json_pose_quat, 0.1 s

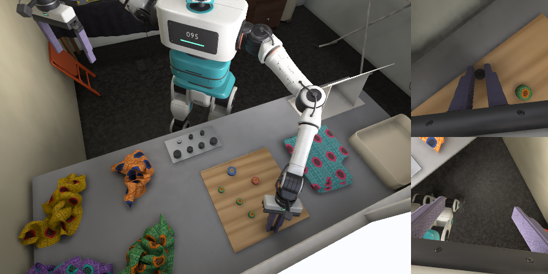R 385 -356 424, 0 0 -100, 0 -100 0, 128. L 619 523 33, 39 10 -92, 23 -97 0, 19. Base. Camera 858 283 954, -50 -14 -85, -34 94 5
{"right": {"position": [0.385, -0.356, 0.424], "rotation": [0.000, 1.000, 0.000, 0.000], "gripper": 0.128}, "left": {"position": [0.619, 0.523, 0.033], "rotation": [0.025, -0.972, -0.115, -0.204], "gripper": 0.019}, "base": [0.000, 0.000, 0.000]}

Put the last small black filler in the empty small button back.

{"left": {"position": [0.616, 0.519, 0.055], "gripper": 0.012}}
